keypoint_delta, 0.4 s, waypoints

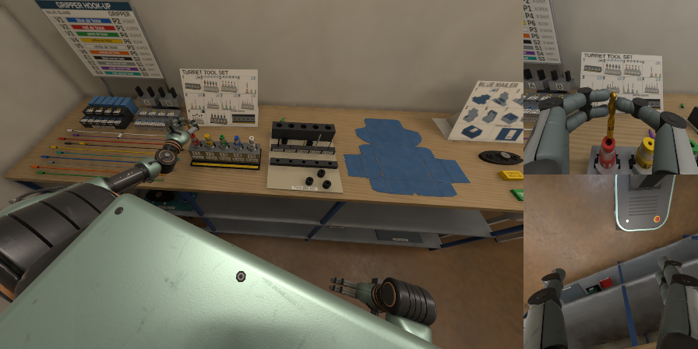R 308 690 -18, 0 100 1, -91 0 42, 126, tips 0 -75 146, 12 74 147, -12 74 147. L -322 501 608, 7 6 100, 100 0 -8, 6, tips 0 14 130, 12 -9 131, -12 -9 130. Base. Head 24 57. Camera 738, 0 84 55, 100 0 0

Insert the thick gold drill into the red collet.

R499500501501499498500500498t500500500i500500500m500500500 L500515500493495501505496500t500496498i500503499m500502499 B500500500 E500500
